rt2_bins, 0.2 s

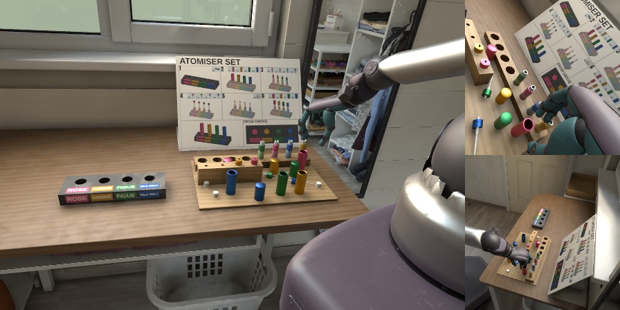R 545 -262 120, 3 1 -100, 94 33 4, 36, tips 15 21 125, 23 73 126, 6 72 125, -10 40 66, -21 39 60. Camera -31 339 479, 76 -45 -47, -48 -87 7

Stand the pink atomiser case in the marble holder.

0 135 129 127 127 127 174 157 128 128 128 128 128 128 128 128 128 128 128 128 128 128 128
